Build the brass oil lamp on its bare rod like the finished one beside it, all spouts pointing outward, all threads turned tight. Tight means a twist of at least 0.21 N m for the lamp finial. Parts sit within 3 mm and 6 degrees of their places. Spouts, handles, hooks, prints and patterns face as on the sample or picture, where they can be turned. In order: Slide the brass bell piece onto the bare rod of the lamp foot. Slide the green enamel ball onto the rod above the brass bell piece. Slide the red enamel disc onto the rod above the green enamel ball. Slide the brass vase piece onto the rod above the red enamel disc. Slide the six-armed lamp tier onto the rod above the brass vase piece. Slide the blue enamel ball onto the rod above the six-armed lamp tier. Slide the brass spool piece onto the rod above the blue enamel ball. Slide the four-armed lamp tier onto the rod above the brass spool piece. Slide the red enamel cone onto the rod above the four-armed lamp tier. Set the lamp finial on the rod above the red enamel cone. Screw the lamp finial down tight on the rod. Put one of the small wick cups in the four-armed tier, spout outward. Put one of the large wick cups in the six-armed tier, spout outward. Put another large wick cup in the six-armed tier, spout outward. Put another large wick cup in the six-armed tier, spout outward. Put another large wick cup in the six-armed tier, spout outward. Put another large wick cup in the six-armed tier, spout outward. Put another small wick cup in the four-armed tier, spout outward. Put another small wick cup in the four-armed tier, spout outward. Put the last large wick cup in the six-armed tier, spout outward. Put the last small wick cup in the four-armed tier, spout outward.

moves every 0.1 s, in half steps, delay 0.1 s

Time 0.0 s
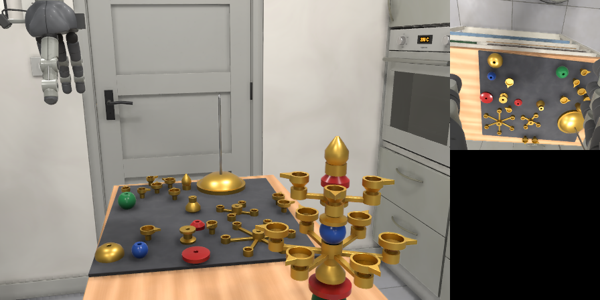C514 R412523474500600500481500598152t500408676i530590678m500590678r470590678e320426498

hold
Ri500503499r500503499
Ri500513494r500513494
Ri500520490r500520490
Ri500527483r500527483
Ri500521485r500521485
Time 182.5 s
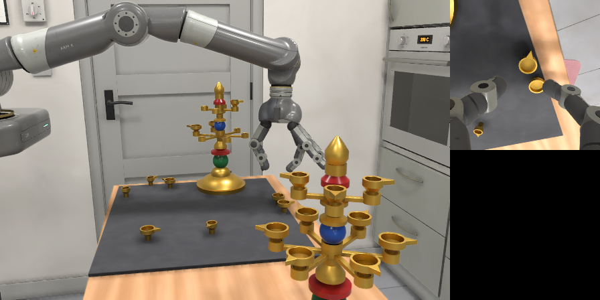C514 R534583521496599489597501474044t500465676i530625657m500532678r470622659e441489521

R502550494
R501522498
R501506498
hold
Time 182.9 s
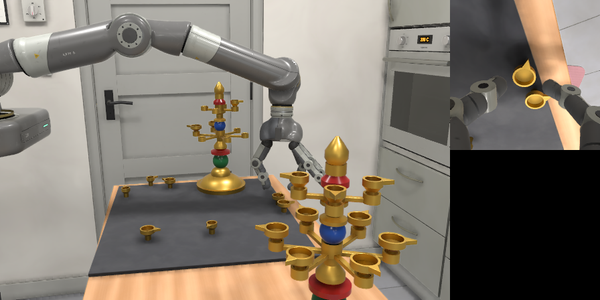C514 R535592519497599488597500475044t500465676i530624657m500532678r470622659e443496521

hold
R498516499
R499530497t500504500m500496500r500503497
R499536496t500505500m500495500
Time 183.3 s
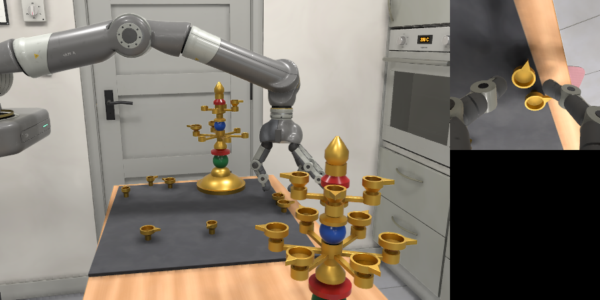C514 R535596519497599488597500475043t500466676i530624657m500532678r470622659e443497520

R499530496t500505500m500495500
R499516497t500505500m500495500r500503497
Rt500505500m500495500
Rt500505500m500495500
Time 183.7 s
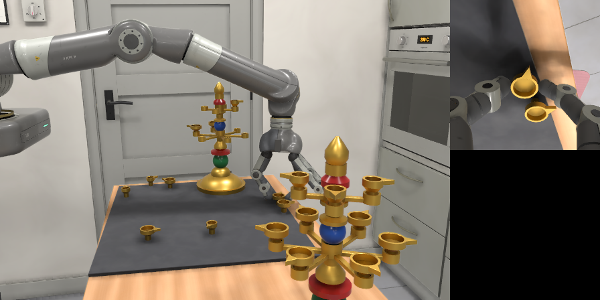C514 R535600518497599488597500475032t500471676i530624657m500526678r470621660e443499520

Rt500501499m500498499
R500498500t500503499i500498501m500493498r500502498
R499484502t500506498i500494505m500489496r500498502
R501464504t500507498i500493506m500488496r500494505
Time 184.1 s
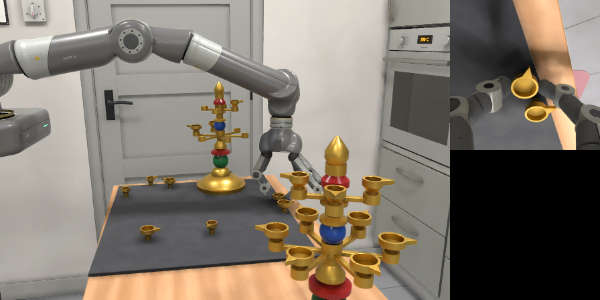C514 R535599519497599488597500475030t500472676i530622659m500525678r470619662e443498520

R501438509t500508498i500492506r500493506
R502418511500502500500i500492506r500492506
R499404515500504500500i500492506r500494504
R497400520499504502500i500492505r500495503
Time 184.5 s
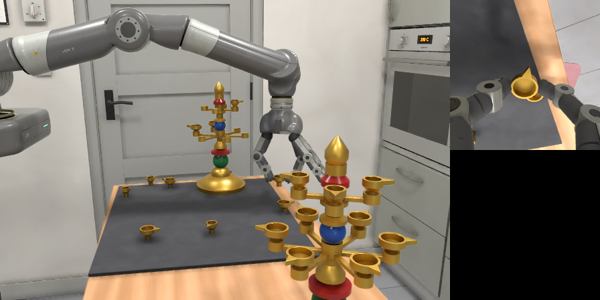C514 R535582521498599488597499474029t500472676i530612667m500524678r470611668e441490522

R494400523499506502500i500492505r500496503
R492404527500508500500i500492505r500494503
R487406536500510500500i500492504r500496503
R480410542499514502500r500500499
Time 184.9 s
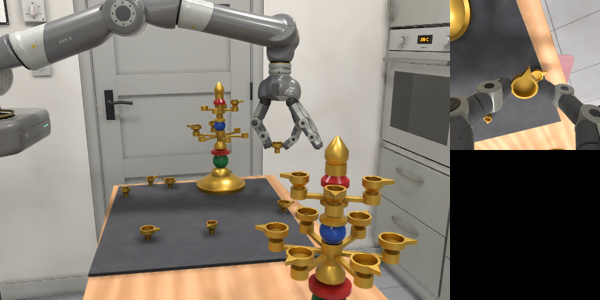C514 R534563526497599488595499469029t500472676i530604672m500524678r470605672e438484524

R477414547499518502500
R475418551499524502500i500495502r500505497
R474418552499528502500
R477422558500530500500
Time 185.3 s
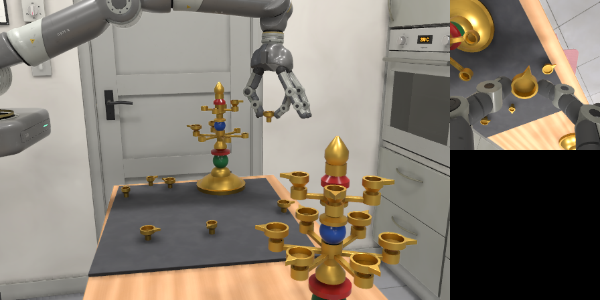C514 R528541538495599489588499452029t500472676i530596676m500524678r470605672e434476531

R473440569502530501500
R469462580501526503500
R468498586499516502500
R467532586499508502500e479482533
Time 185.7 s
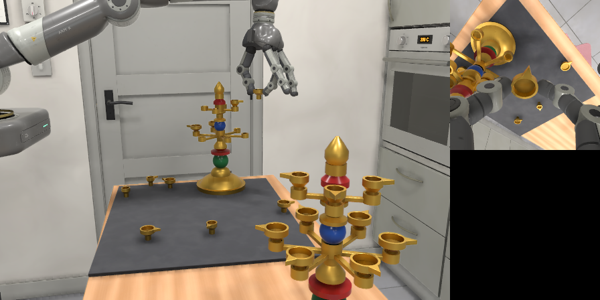C514 R522533555493599490577500437029t500472676i530595676m500524678r470608671e432475539

R463554578499500502500
R463562565500496500500
R461570548503492499500
R461570531503490499500
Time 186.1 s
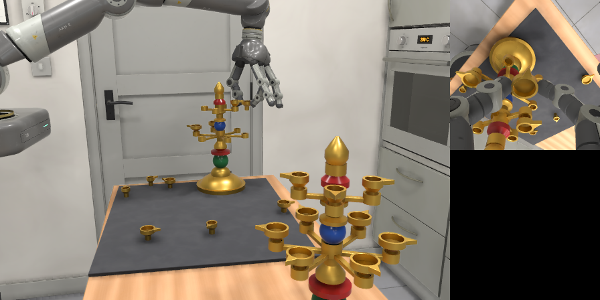C514 R514547570492599490579500438029t500472676i530595676m500524678r470608671e426469544

R468552507500492500500
R479532494500496500500
R490514492
hold
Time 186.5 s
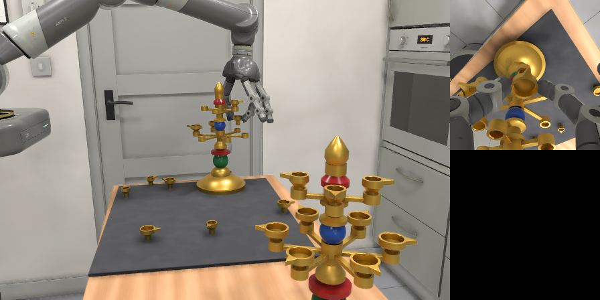C514 R509555571493599490581500441029t500472676i530595676m500524678r470608671e423465544

hold
R500500500
hold
R500506500
R500510500
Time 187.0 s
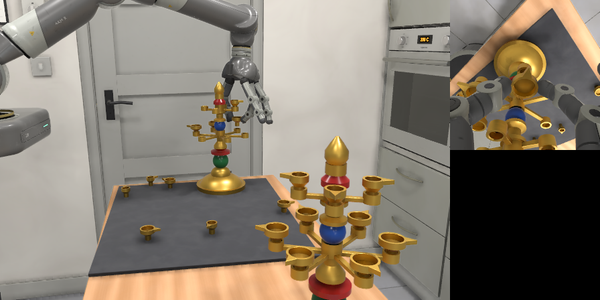C514 R509555570493599490581500441029t500472676i530595676m500524678r470608671e423465544

R498512499
R499510497
R501510498
R500510500
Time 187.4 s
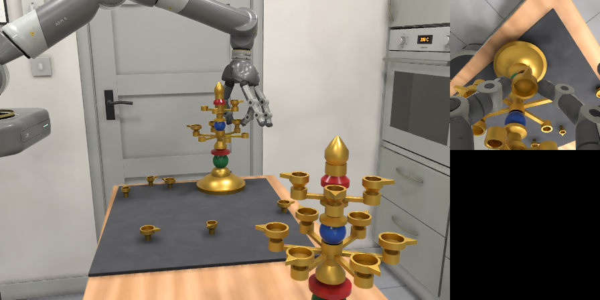C514 R508558570493599490581500441029t500472676i530595676m500524678r470608671e424465544

hold
hold
hold
R500502500t500504499m500495499
